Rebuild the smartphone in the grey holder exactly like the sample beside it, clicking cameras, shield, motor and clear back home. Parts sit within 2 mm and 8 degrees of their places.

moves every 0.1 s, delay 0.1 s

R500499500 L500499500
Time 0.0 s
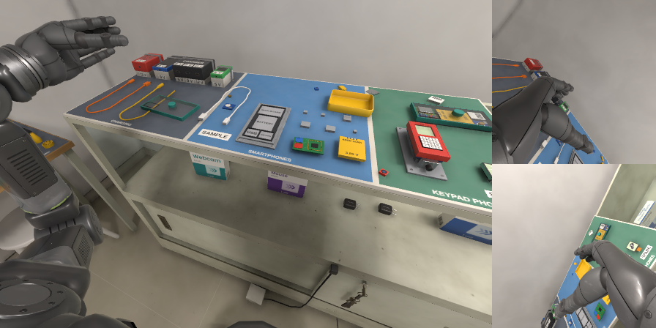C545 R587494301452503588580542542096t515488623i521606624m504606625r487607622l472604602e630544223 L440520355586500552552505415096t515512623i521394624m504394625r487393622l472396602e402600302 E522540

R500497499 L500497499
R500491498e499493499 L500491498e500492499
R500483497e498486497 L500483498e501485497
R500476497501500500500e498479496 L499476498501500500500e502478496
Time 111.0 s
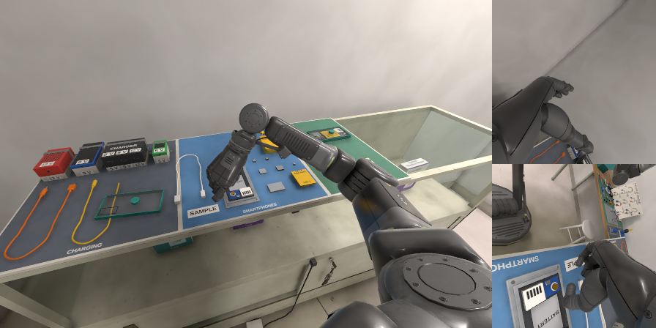C539 R485605350483595525445512417020t517522606i517572607m507544574r490541566l479539559e568586334 L357523266509501600599504491096t515512623i521394624m504394625r487393622l472396602e381602203 E468539

Re486520495
hold
hold
hold
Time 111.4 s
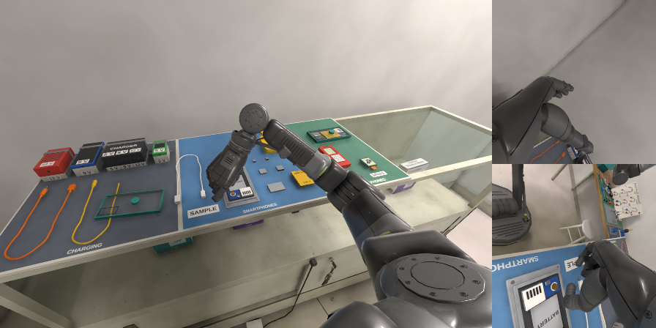C538 R485605350483595525445512417020t517522606i517572607m507544574r490541566l479539559e564591332 L357524266509501600599504491096t515512623i521394624m504394625r487393622l472396602e381603203 E468539

hold
R509499503499502500500t499496500i499504500
R517499506498505500500t498490505i498510505
R528499510497510500500t498488509i498511509
R536499513497513500500
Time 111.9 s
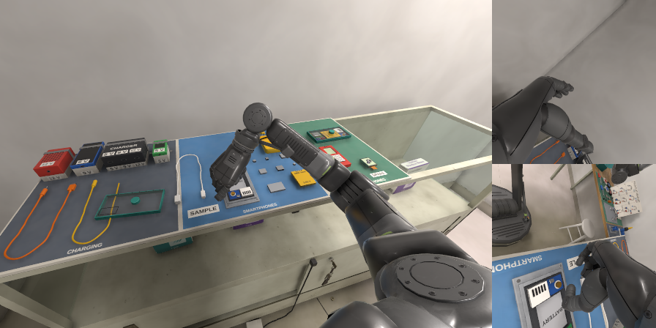C538 R489605352484596524441511420030t516516609i515578610m507544574r490541566l479539559e570590331 L357524266509501600599504491096t515512623i521394624m504394625r487393622l472396602e381603203 E468539

R544499517499515500500
R549499518501515500500
R550499518502515500500
R550499518502515500500
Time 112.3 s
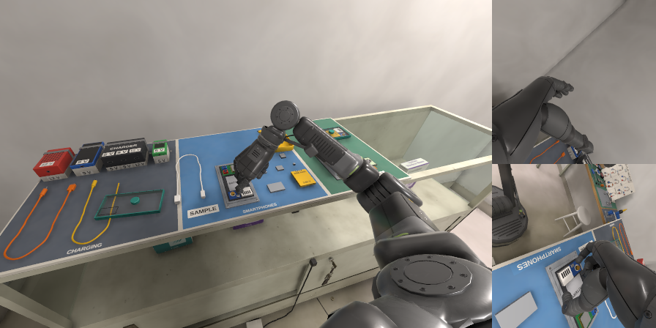C539 R510605360490596526424510436039t515510615i515584616m507544574r490541566l479539559e587586324 L357523266509501600599505491096t515512623i521394624m504394625r487393622l472396602e381603203 E468539

R550499519500515500500
R550499519497515500500
R549499520493515499500
R547500520489515499500
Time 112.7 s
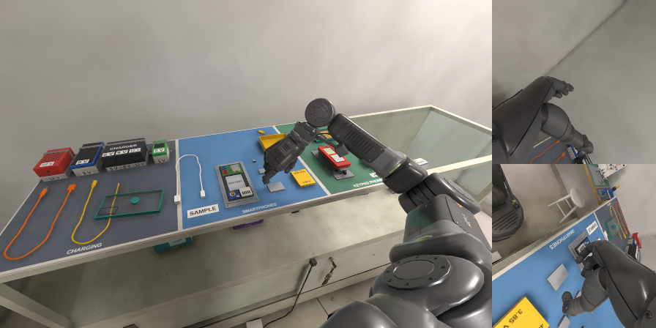C538 R528605366495597526413508451039t515510615i515584616m507544574r490541566l479539559e600578316 L357523266509501600599505491096t515512623i521394624m504394625r487393622l472396602e380603203 E468539

R542501519486515499500
R534503516485514499500
R523505511487511498500
R513508506490507498500
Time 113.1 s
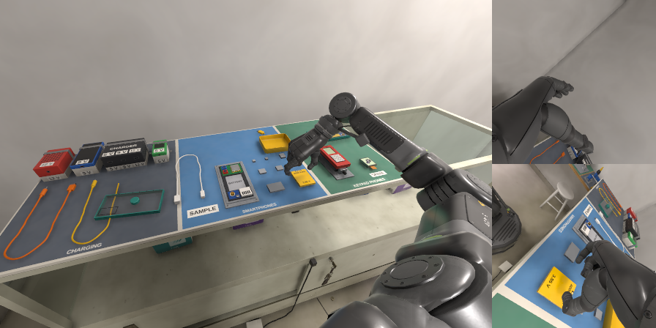C539 R545607373499600505405501470039t515510615i515584616m507544574r490541566l479539559e601576316 L357523266509501600599505491096t515512623i521394624m504394625r487393622l472396602e380603203 E468539

R505507502
R500505500
R499503499
hold
